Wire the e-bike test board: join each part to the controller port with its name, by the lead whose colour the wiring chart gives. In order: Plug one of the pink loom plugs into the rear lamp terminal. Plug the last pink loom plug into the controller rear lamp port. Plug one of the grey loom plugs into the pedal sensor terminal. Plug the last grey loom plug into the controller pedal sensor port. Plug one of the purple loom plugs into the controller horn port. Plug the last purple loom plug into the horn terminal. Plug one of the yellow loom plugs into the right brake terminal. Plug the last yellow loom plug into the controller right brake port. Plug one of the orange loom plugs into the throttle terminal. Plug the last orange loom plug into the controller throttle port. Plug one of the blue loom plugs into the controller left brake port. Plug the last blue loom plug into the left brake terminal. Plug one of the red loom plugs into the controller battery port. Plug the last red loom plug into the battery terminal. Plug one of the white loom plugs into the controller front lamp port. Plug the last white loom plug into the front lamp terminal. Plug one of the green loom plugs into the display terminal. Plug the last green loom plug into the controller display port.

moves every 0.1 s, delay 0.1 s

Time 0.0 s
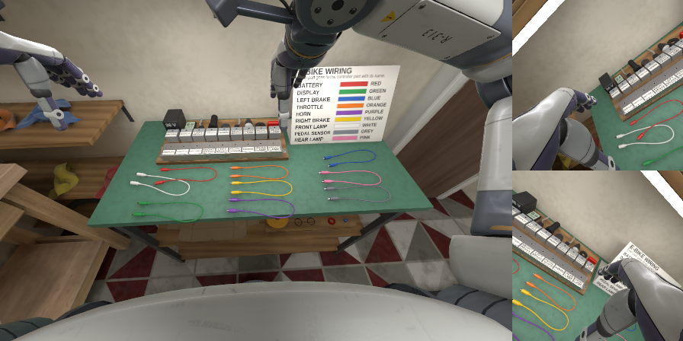C552 R513550332500600500495500600096t515488623i521606624m504606625r487607622l472604602e595524312 L411548329500600500506500400096t515512623i521394624m504394625r487393622l472396602e363545256

hold
Rm500498500
Ri498500500m500481499r500489501l500498501
Ri496500500m500456485r500458494l502476507
Ri495500500m502446462r502437467l506446496
Rm502461457r503451448l507440468
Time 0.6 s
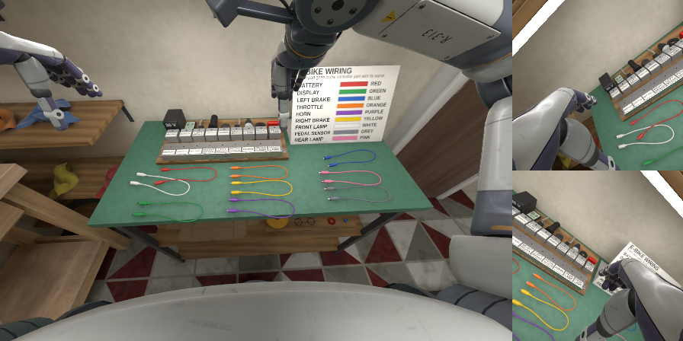C552 R513550332500600500495500600080t515488623i517606624m504559608r488560612l475574609e595524312 L411548329500600500506500400096t515512623i521394624m504394625r487393622l472396602e363545256

Ri498500500m502484471l504464455
Rl501490466
Rm500499494l500501487
Rm500500495r500501495l501500495
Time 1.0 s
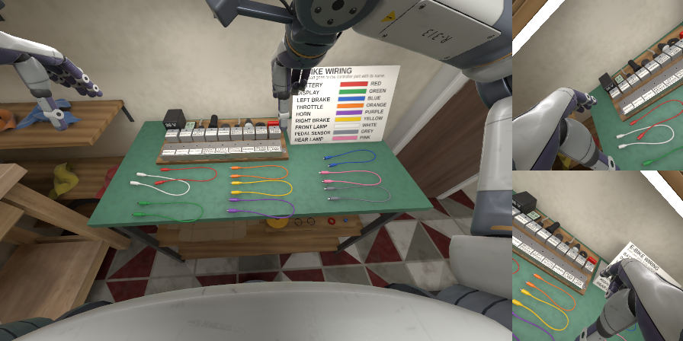C552 R513550332500600500495500600072t515488623i515605624m506543578r490539570l478538563e595524312 L411548329500600500506500400096t515512623i521394624m504394625r487393622l472396602e363545256

Rl501501497 B500504499
Rl501500498 B500514497
Rl500501499 B500529493
B500543490
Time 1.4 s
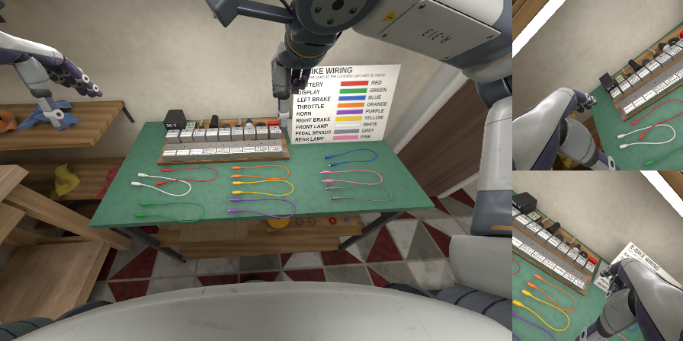C552 R512551332500600500495500600072t515488623i515606624m506544574r490540566l479539560e593524312 L411548329499600500506500400096t515512623i521394624m504394625r487393622l472396602e361545256

B499553488
B498559487
B498562486
B498561486
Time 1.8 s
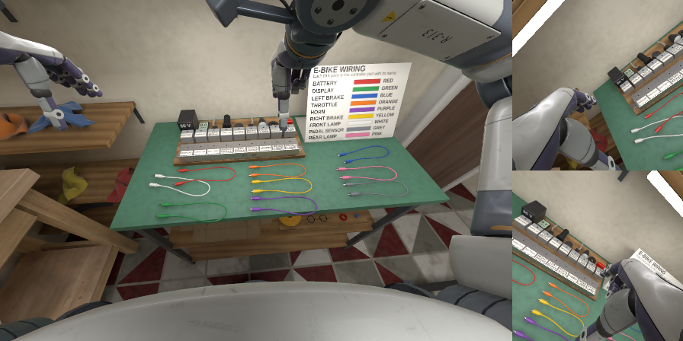C552 R513550332500600500495500600072t515488623i515606624m506544574r490540566l479539560e595524312 L411548329500600500506500400096t515512623i521394624m504394625r487393622l472396602e363545256

B497556487
B497546490
B498535492
B498521495
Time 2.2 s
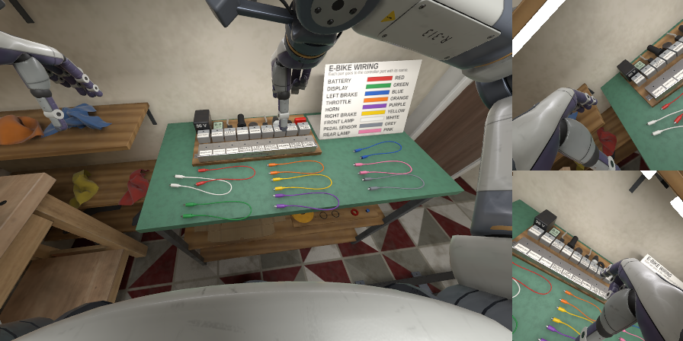C552 R513550332501600500495500600072t515488623i515606624m506544574r490540566l479539560e596524312 L412548329500600500506500400096t515512623i521394624m504394625r487393622l472396602e364545257

hold
hold
hold
hold
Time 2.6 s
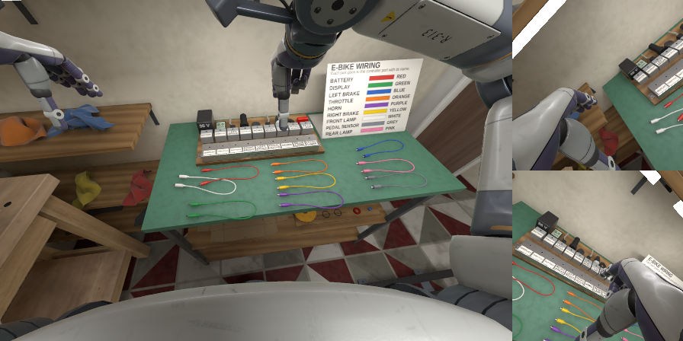C552 R513550332500600500495500600072t515488623i515606624m506544574r490540566l479539560e594524312 L411548329500600500506500400096t515512623i521394624m504394625r487393622l472396602e362545256

hold
hold
hold
hold
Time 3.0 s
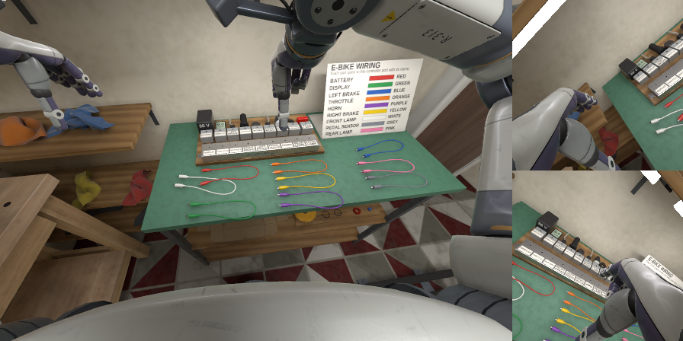C552 R513550332500600500495500600072t515488623i515606624m506544574r490540566l479539560e595524312 L411548329500600500506500400096t515512623i521394624m504394625r487393622l472396602e363545256

L496506498500503498500t500498501i500502501m500502500r500502500l500502501
L489514495500506495500t500489501i500512501m500512500r500512500l500509505
L481524491499510491500m500512500r500512500l500508504
L477530489499514488500t500487500i500512500m500512500r500512500l501507503
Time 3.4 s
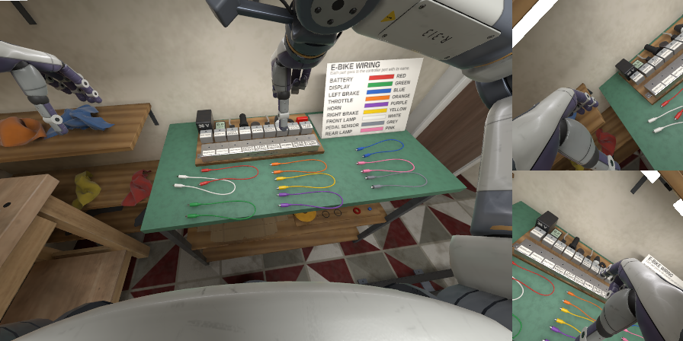C552 R513550332500600500495500600072t515488623i515606624m506544574r490540566l479539560e595524312 L408553327506600499498499400083t515503624i521405626m504404625r488403622l472403606e361548248

L472537487499517486500t500488500i500511500m500512500r500512500l501511503
L469542485500519484500t500487500i500512500m500512500r500512500l500513502
L466545484500520483500t500486500i500511500m500512500r500512500l499510500
L465545484500521482500t500488500i500511500m500512500r500512500l499506499
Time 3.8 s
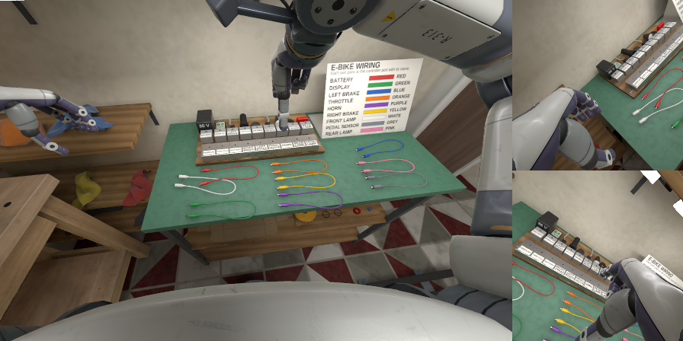C552 R513550332500600500495500600072t515488623i515606624m506544574r490540566l479539560e595524312 L398568322525597494474501404053t515487624i521419626m504419625r488418622l473420610e360549226

L465544485499521483500t500490500i500512500m500512500r500512500l500508499
L466543485499520483500t500491500i500511500m500511500r500511500l500510500
L468538486500518485500t500492500i500506500m500505500r500505500l500504500
L471532486500516487500t500497500i500503500m500504500r500503500l500504500
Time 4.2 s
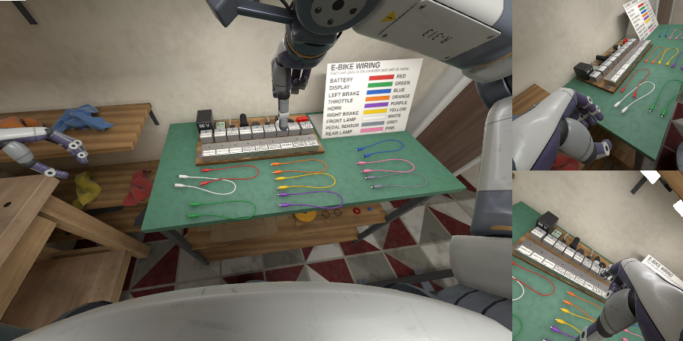C552 R513550332500600500495500600072t515488623i515606624m506544574r490540566l479539560e595524312 L385584315543589484451509414028t515475624i521433626m504432625r488432622l473429609e360548223

L475521487500513490500t500501500i500502500m500501500
L479511489500510493500t500495499i500504499m500503499
L487503494500506496500t500498500i500500499m500501500
Li500499500
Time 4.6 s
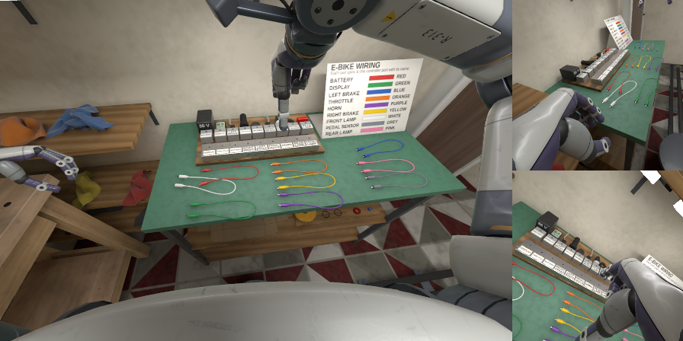C552 R513550332500600500495500600072t515488623i515606624m506544574r490540566l479539560e595524312 L377590311550584479440516421021t515472624i521436625m504434625r488433622l473431609e360550227

Lm500499500
L500500500
hold
hold
R499501499499500501500
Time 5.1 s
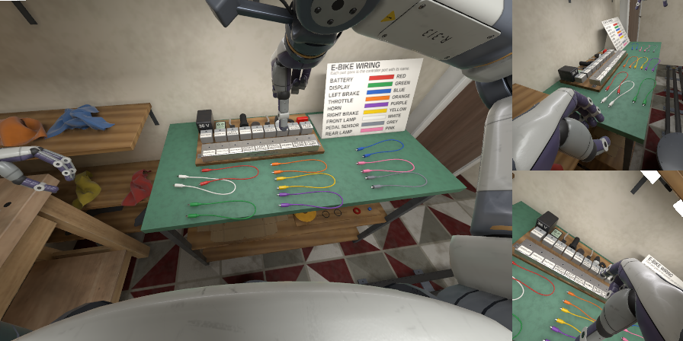C552 R513550332500600500495500600072t515488623i515606624m506544574r490540566l479539560e595524312 L377590311550584478440515422024t515472624i521434625m504434625r488433622l473431609e360550228

R497503497497499502500
R494506494495498504500e502503500
R491508492492497506500e503504500
R489510489490497508500e504504499
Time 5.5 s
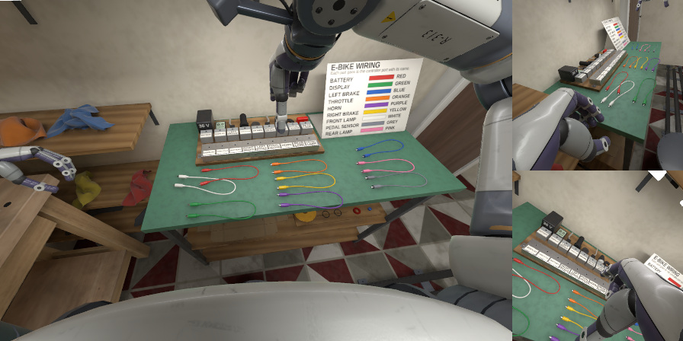C552 R510552330496600494492506600072t515488623i515606624m506544574r490540566l479539560e595525312 L377590311550584478440515422024t515472624i521434625m504434625r488433622l473431609e360550227

R487511486487497510500e505507500
R485511482485497512500e505509500
R482510479482496514500e506510500
R480507476480497516500e507510499
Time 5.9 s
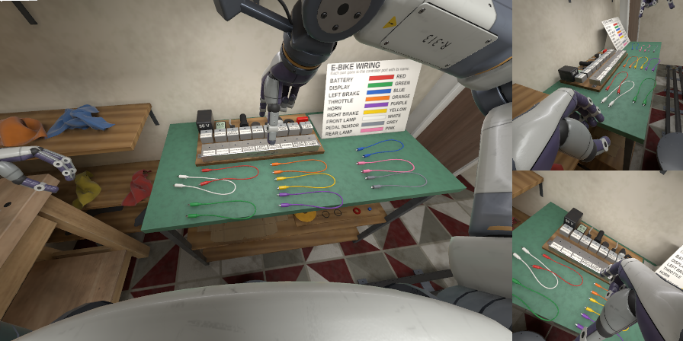C552 R504556323482595475486523596072t515488623i515606624m506544574r490540566l479539560e597528312 L377590311550584478440515422024t515472624i521434625m504434625r488433622l473431609e360550227

R478504473477498518500e508511499
R477499471475499520500e508513499
R476493470472500522500e509515499
R476486471469502524500e510516498
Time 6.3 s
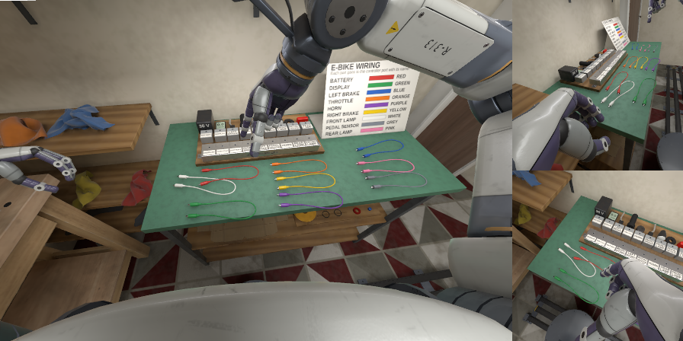C552 R494556311461575446475548584072t515488623i515606624m506544574r490540566l479539560e600532312 L377590311550584478440515422024t515472624i521434625m504434625r488433622l473431609e360550228

R476478474466505525500e511516497
R478470480464507526500e512516496
R481462487461509527500e511518496
R484455498459512528500e513520495
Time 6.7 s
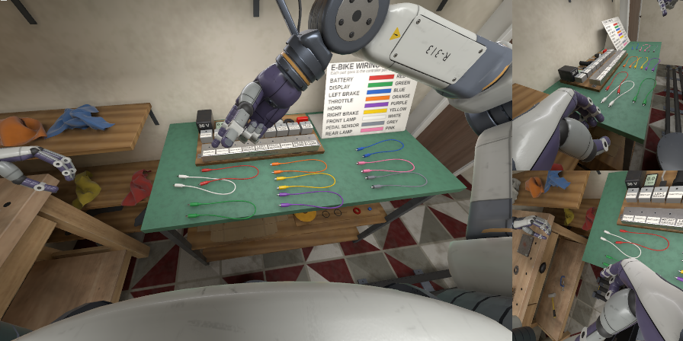C552 R485543301438526426461571558072t515488623i515606624m506544574r490540566l479539560e604538310 L377590311550584478440515422024t515472624i521434625m504434625r488433622l473431609e360550228

R489450510456515528500e513520494
R495448525454518527500e513519493
R501450540452520526500e514518492
R509456555450523526500e513518491
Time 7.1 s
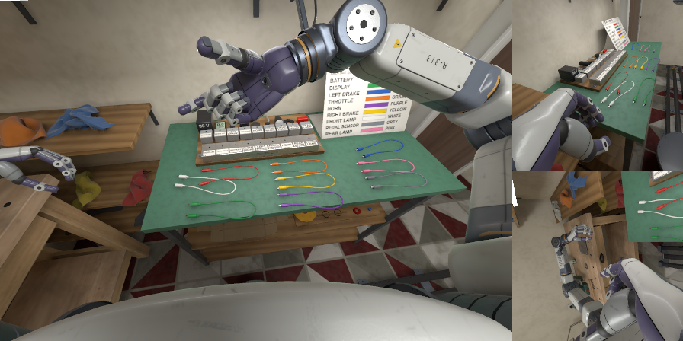C552 R481521310425461447443579523072t515488623i515606624m506544574r490540566l479539560e609545308 L377590311550584478440515421024t515472624i521434625m504434625r488433622l473431609e360550227

R518466569448525524500e513517490
R527479580447527523500e514517489 Le501499500
R536495587445528521500e515517488
R544514589445529519500
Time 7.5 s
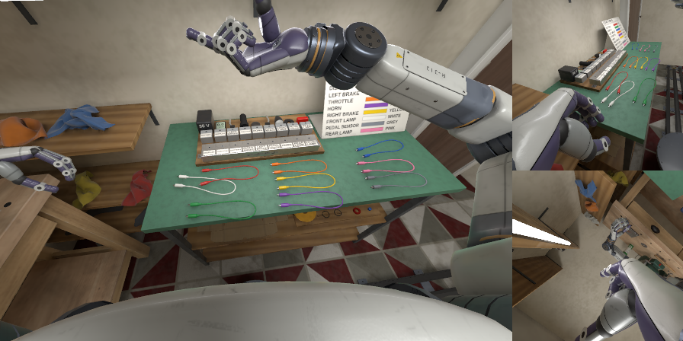C552 R490510341436425514424564495072t515488623i515606624m506544574r490540566l479539560e614551304 L377590311550584478440515421024t515472624i521434625m504434625r488433622l473431609e360550227

R551532588444529517500
R557551581443530515500e515513485
R561568569442530513500e513513485 Le500501500
R565584554441530511500e514514484
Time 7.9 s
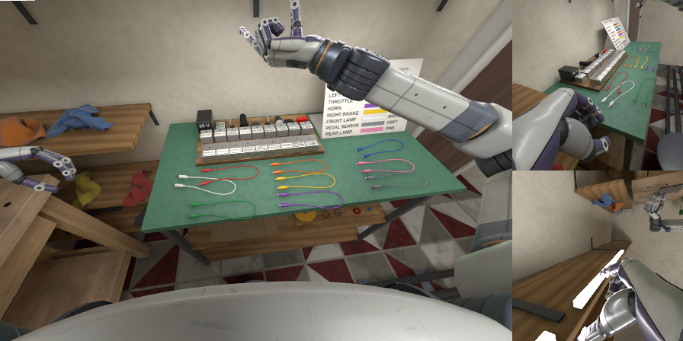C552 R512529375469453583409540489072t515488623i515606624m506544574r490540566l479539560e619556299 L377590311550584478440515421024t515472624i521434625m504434625r488433622l473431609e360550227

R567593537440530510500e512513485
R567595519441529510500e511512485
R569593503440530511500e510514485
R570581493442531515500e509518485
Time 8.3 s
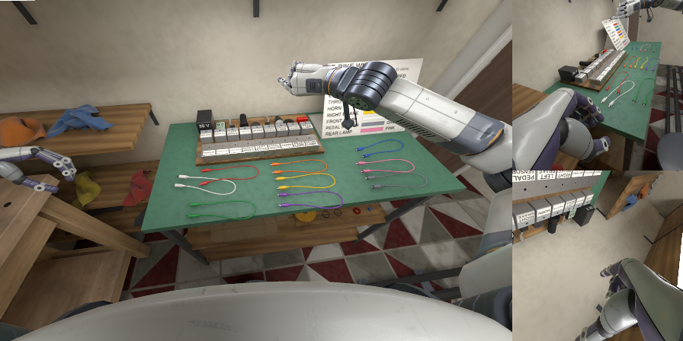C552 R540567386508526596403523502072t515488623i515606624m506544574r490540566l479539560e624561293 L377590311550584478440515421024t515472624i521434625m504434625r488433622l473431609e360550227

R567559491450532519500e505522488
R560536497462531521500e502522491
R553518502473528521500e500523492
R550510505479527520500e499522493
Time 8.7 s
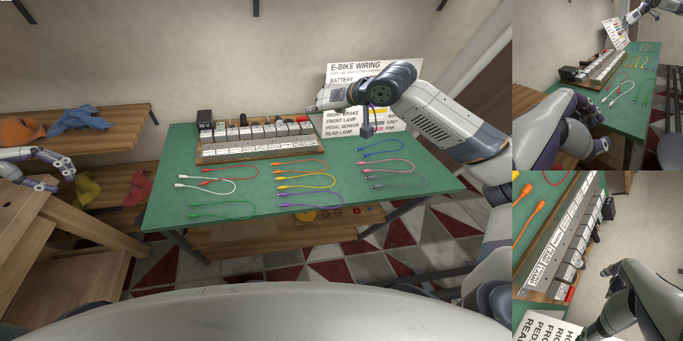C552 R564586383525577559406505533072t515488623i515606624m506544574r490540566l479539560e626569288 L377590311550584478440515421024t515472624i521434625m504434625r488433622l473431609e360550227

R548509503483525519500e499521492
R547510501484524519500e499519492
R547512497485523518500e500518490
R545513494485522517500e500517490
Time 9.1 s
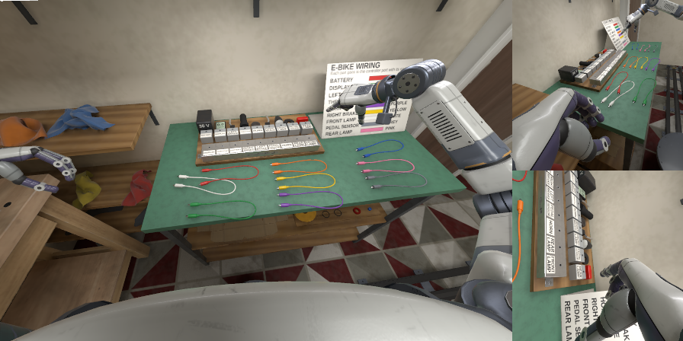C552 R582591382517593533421493561072t515488623i515606624m506544574r490540566l479539560e625577284 L377590311550584478440515421024t515472624i521434625m504434625r488433622l473431609e360550227

R542513492485521517500e500516490
R539513490486519516500e500515490
R536513488487517515500e500513490
R533513487488516514500e500512490
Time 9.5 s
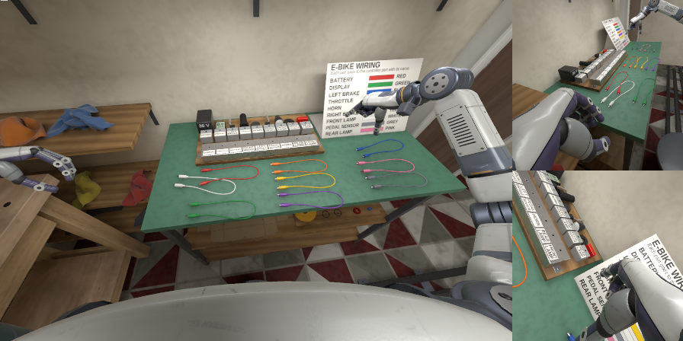C552 R597596377501599512442491581072t515488623i515606624m506544574r490540566l479539560e626583280 L377590311550584478440515421024t515472624i521434625m504434625r488433622l473431609e360550227

R530513486489515514500e500511490
R527512487490513512500e500510491
R525511487491512511500e501508492
R521510488492510509500e501506493
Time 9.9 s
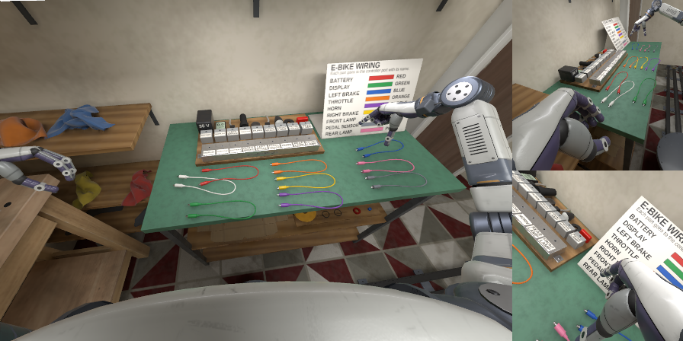C552 R608601372485599499459495591072t515488623i515606624m506544574r490540566l479539560e626587277 L377590311550584478440515421024t515472624i521434625m504434625r488433622l473431609e360550227

R518508489493509508500e501505493
R515506490494507507500e500504495
R512506492495506506500e500504496
R508504494497504504500e500503497
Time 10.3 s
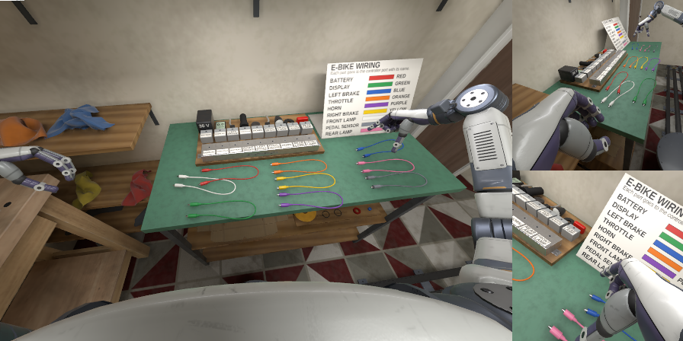C552 R614603368474596493469499595072t515488623i515606624m506544574r490540566l479539560e626589274 L377590311550584478440515421024t515472624i521434625m504434625r488433622l473431609e360550227

R505503496498502502500
R502501498499501501500
hold
hold
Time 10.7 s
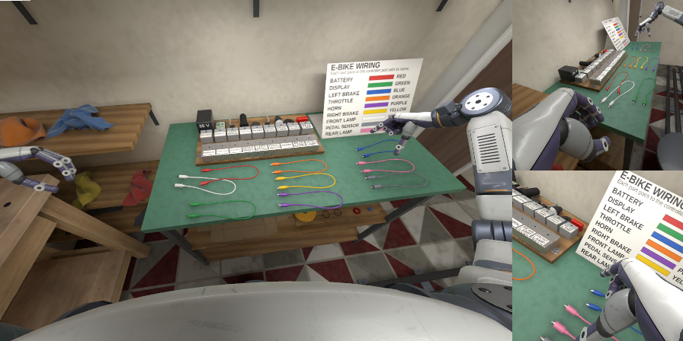C552 R615604367472596492471500596072t515488623i515606624m506544574r490540566l479539560e626589274 L377590311550584478440515421024t515472624i521434625m504434625r488433622l473431609e360550227

R500502500t500506502i500494502
R500505500t500512502i500489502
R500506500t500511501i500488501
R500507500t500510499i500489497
R500506500t500508495i500490491
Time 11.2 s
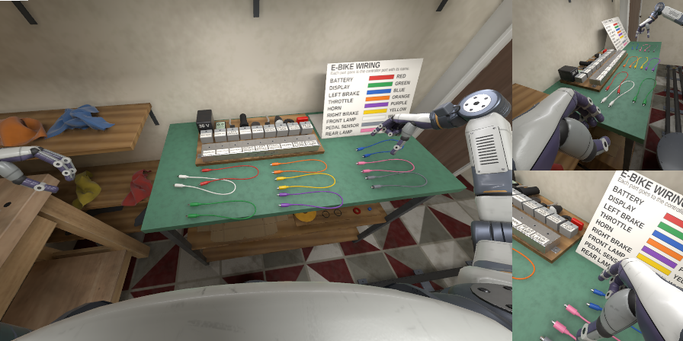C552 R615606367472596492471500596054t515500625i515592626m506544574r490540566l479539560e626590273 L377590311550584478440515421024t515472624i521434625m504434625r488433622l473431609e360550227

R500507500t500510489i501488483
R500508501t501511484i501490486
R500510501t501510487i501490492
R500510500t501512492i501490498
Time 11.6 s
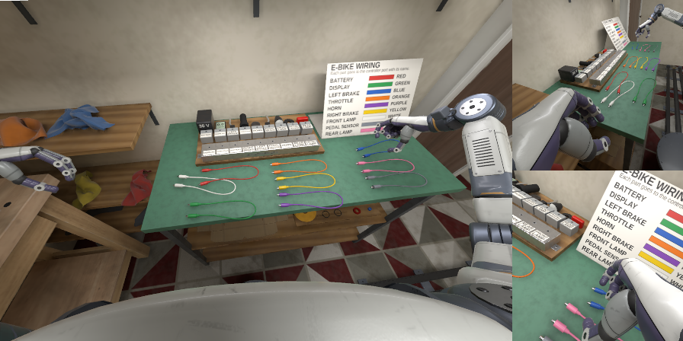C552 R615609367472596492471500596032t516514611i516577609m506544574r490540566l479539560e625591273 L377590311550584478440515422024t515472624i521434625m504434625r488433622l473431609e360550228

R501511500t500510497i500494499
R501511500t500504499i500495500
R500512500
R500511500t500499500
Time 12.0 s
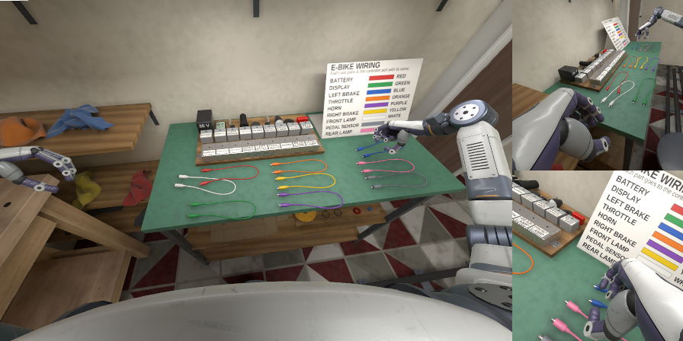C552 R615613367472596492471500596018t517523606i517568608m506544574r490540566l479539560e625593272 L377590311550584478440515422024t515472624i521434625m504434625r488433622l473431609e360550228

R500512500t500502500i500499500
R500512500t500503500
R500512500t500501500
R500511500t501503499i501495498m500500499r500500499l500500499
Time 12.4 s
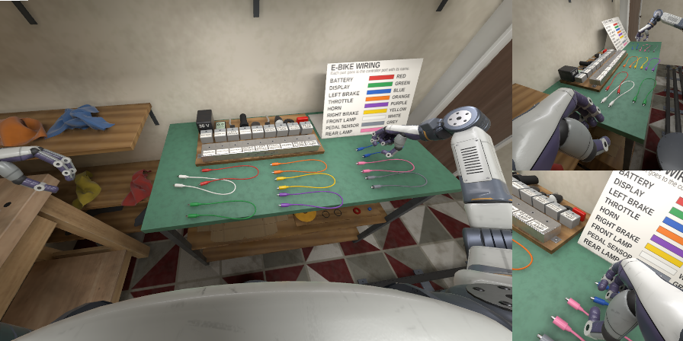C552 R615618367472596492471500596015t517525606i517567608m506544574r490540566l479539560e624594271 L377590311550584478440515421024t515472624i521434625m504434625r488433622l473431609e360550227

R500511500t501502500i500499500m500500501r499500500l500499500
R500511500t500504499i500497499m500500499r500500499l500500499
R500511500t500501501i500502501m500500501r500500501l500500501
R500509500
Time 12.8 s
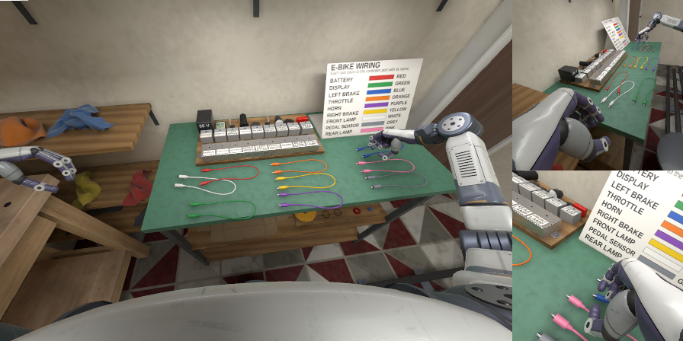C552 R615622367472596492471500596011t517528606i518565607m506543574r490540565l479539559e623596271 L377590311550584478440515421024t515472624i521434625m504434625r488433622l473431609e360550227

R500507500
R500506500t500499500
R500506500l500500499
R500506500
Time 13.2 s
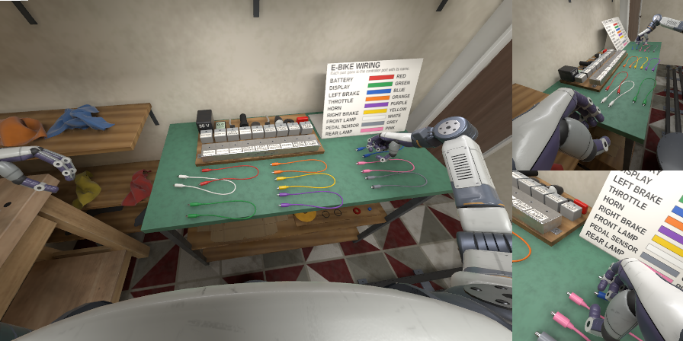C552 R615625367472596492471500596013t517528607i518566608m506543575r490540567l478539560e623597270 L377590311550584478440515421024t515472624i521434625m504434625r488433622l473431609e360550227

R500506500
hold
R500502500
hold
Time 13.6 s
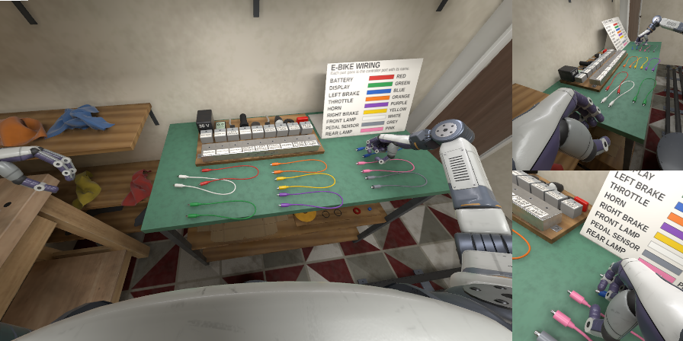C552 R615627367472596492471500596013t517527607i518566608m506543575r490540567l478539559e623597270 L377590311550584478440515421024t515472624i521434625m504434625r488433622l473431609e360550227

hold
R494501499500500499500
R488503499500500497500
R484507498501500496500
R484510498501500496500
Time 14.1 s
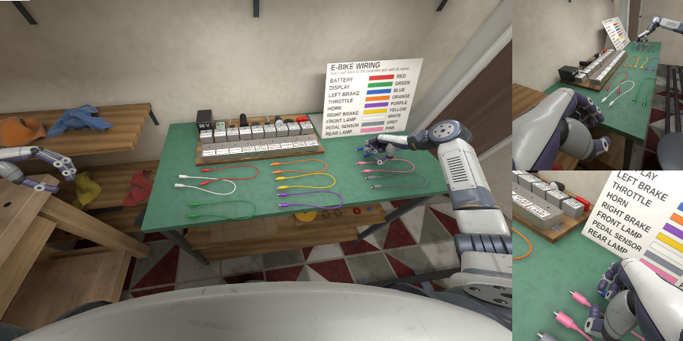C552 R612627366474596492471500596013t517527607i518566608m506543575r490540567l478539559e622598269 L377590311550584478440515421024t515472624i521434625m504434625r488433622l473431609e360550227

R489513498
R496514499
R500513500
R500510500
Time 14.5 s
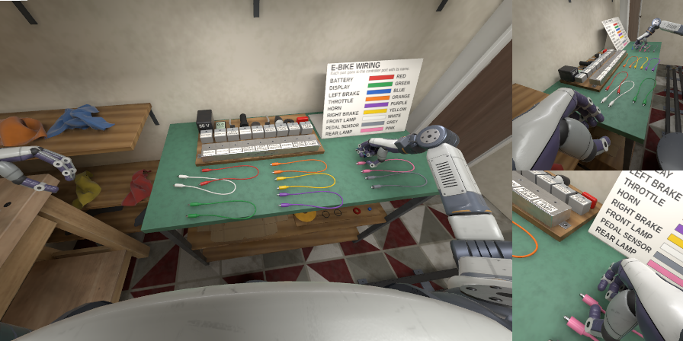C552 R609632366477597493471500596013t517527607i518566608m506543575r490540567l478539559e621601267 L377590311550584478440515422024t515472624i521434625m504434625r488433622l473431609e360550227

R499506502
R499504503
R499503505
R499503506
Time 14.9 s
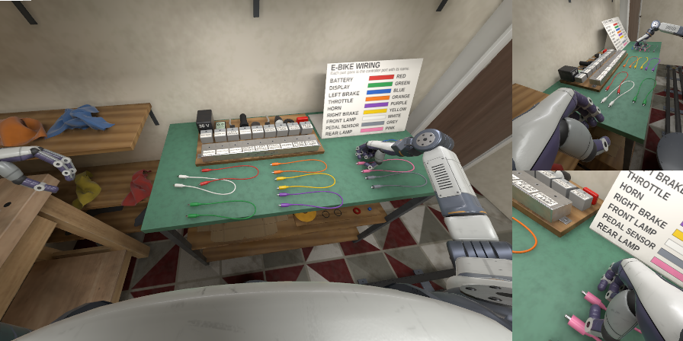C552 R609635367477597493471500596013t517527607i518566608m506543575r490540567l478539559e620601268 L377590311550584478440515422024t515472624i521434625m504434625r488433622l473431609e360550228

R498503506
R498502506
R498502504
hold
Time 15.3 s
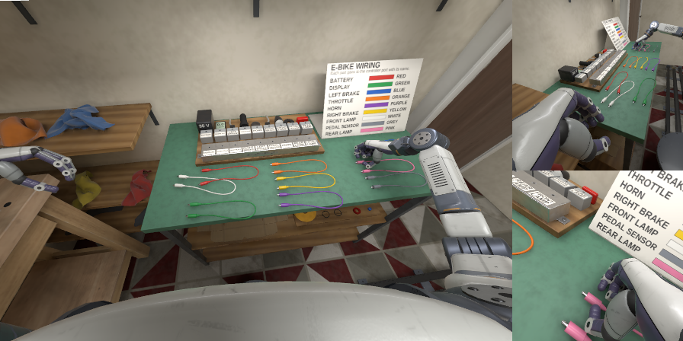C552 R608636369477597493471500596013t517527607i518566608m506543575r490540567l478539559e619602270 L377590311550584478440515422024t515472624i521434625m504434625r488433622l473431609e360550227

hold
hold
hold
R500501500
R500502500
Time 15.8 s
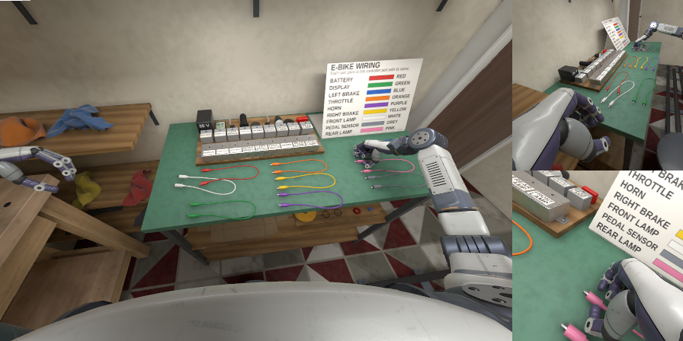C552 R608636369477597493471500596013t517527607i518566608m506543575r490540567l478539559e619602270 L377590311550584478440515422024t515472624i521434625m504434625r488433622l473431609e360550227

R500503500
R500503500
R500503500
R500500500
Ri499500500
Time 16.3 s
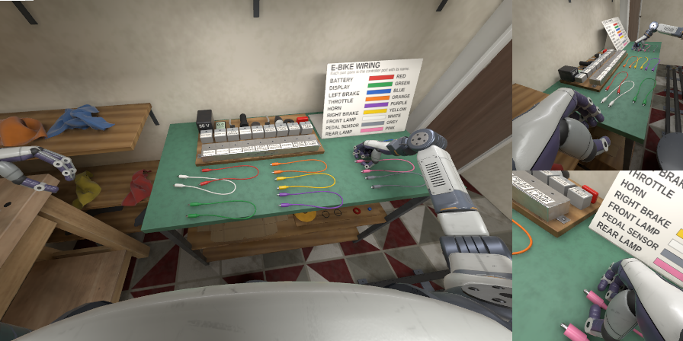C552 R608637369477597493471500596013t517527606i518567608m506543575r490540567l478539559e619602270 L377590311550584478440515422024t515472624i521434625m504434625r488433622l473431609e360550228

hold
hold
hold
hold
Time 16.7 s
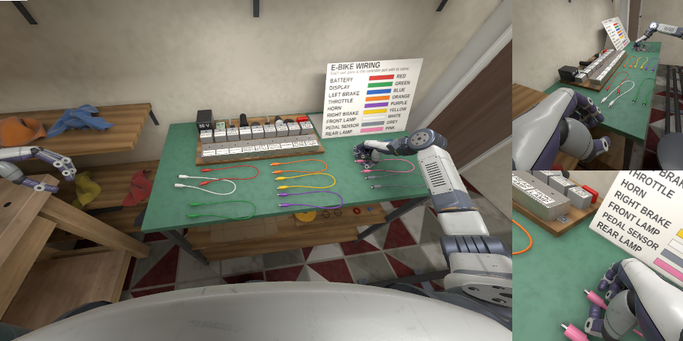C552 R608637369477597493471500596013t517527607i517566608m506543575r490540567l478539559e619602270 L377590311550584478440515421024t515472624i521434625m504434625r488433622l473431609e360550228

R501500501500501500500t500505500i500495500
R501501501501501500500i501495500
Ri501495500
Rt500502500i501495500
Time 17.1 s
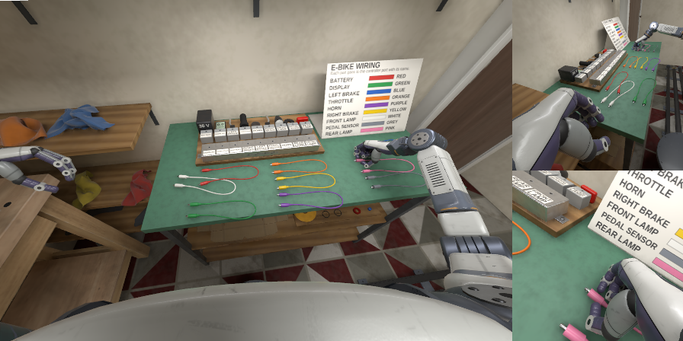C552 R608637369477597494472500596007t517531606i518562608m506543575r490540567l478539559e619602270 L377590311550584478440515422024t515472624i521434625m504434625r488433622l473431609e360550228

R500501500i500495500
Rt500502500i500495500
Rt500501499i500497498r500500499
Rt501509495i502491494m500500497r500500497l501500498
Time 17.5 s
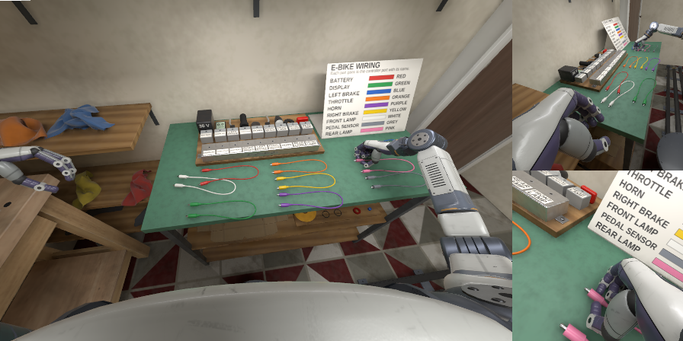C552 R608637369477597494472500596004t517532607i518558608m506543575r490540566l478539559e619602270 L377590311550584478440515422024t515472624i521434625m504434625r488433622l473431609e360550228

Rt502516491i503485490
R500500500t502516491m500500497r500500497l501501497
Rt502510495i502490495m500500497r500500497
Rt501505498i500494497m500500497r500500497l501500498
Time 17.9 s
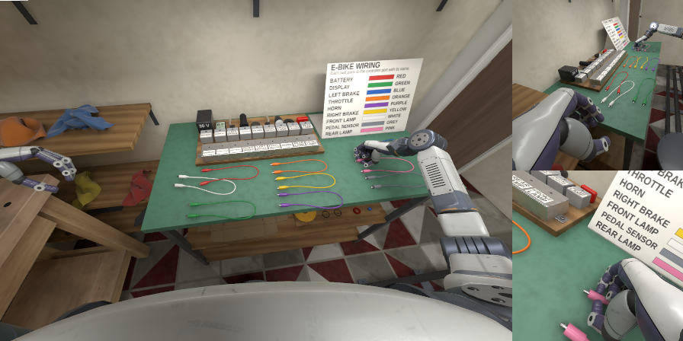C552 R608637369477597494472500596000t517535605i521556607m506543571r490540562l479540556e619602270 L377590311550584478440515421024t515472624i521434625m504434625r488433622l473431609e360550227

Rt502505498m500500497r500500497l500500498
Rm500500497r500500497l500500498
Rm500500497l500500498
Rm500500497r500501497l500501498
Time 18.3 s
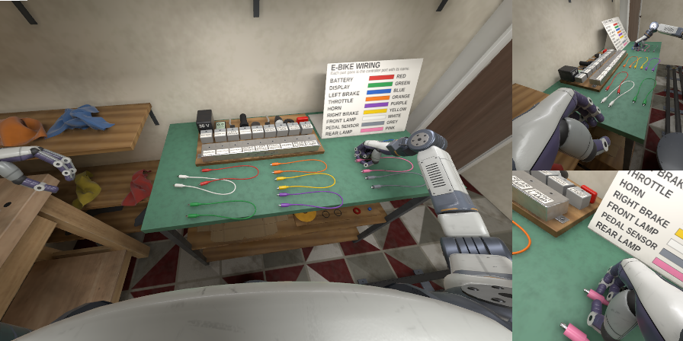C552 R608637369477597494472500596001t518535606i519557607m506543566r490540559l479540553e619602270 L377590311550584478440515421024t515472624i521434625m504434625r488433622l473431609e360550227

R500499500
R500495500m500501498l500501498
R500487500
R500474499501499499500m500501498r500501499l500501499
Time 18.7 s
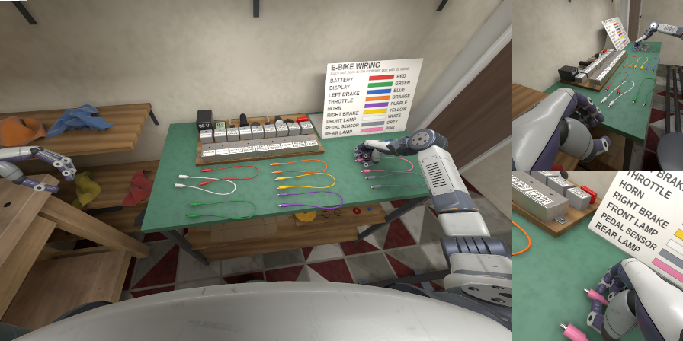C552 R608635369477597494472500596001t518534606i519557607m506544564r490541557l478541551e619602270 L377590311550584478440515421024t515472624i521434625m504434625r488433622l473431609e360550227

R499462497503497497500
R498447493507493495500
R495437489510490493500r499502499
R492431483512488491500
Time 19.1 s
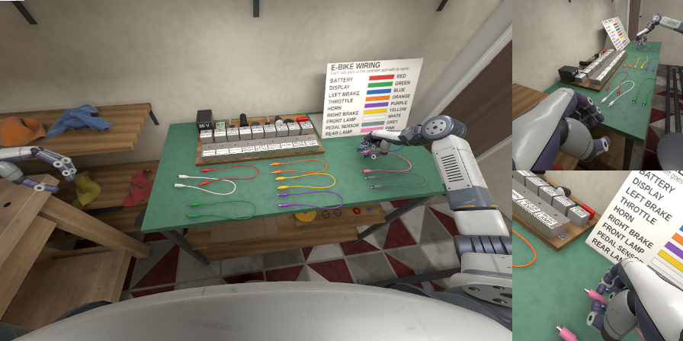C552 R608616367483599500465494593002t518534606i519557607m506545562r490542556l478542551e624596268 L377590311550584478440515421024t515472624i521434625m504434625r488433622l473431609e360550227

R489429479514486489500t501508495i502492495
R487429475516484488500t501510494i502490494
R486430473516482488500t501512493i502488493
R485430473517482487500t502513492i503487492
